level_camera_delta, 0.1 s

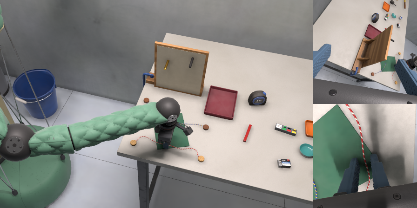R 56 1138 742, 2 100 0, -23 0 -97, 20. L -75 704 1270, 72 62 -30, -12 -31 -94, 110. Camera 1156, 1 77 64, 100 -1 0

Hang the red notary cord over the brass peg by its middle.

R500505500500501500500 L499499500500500500500
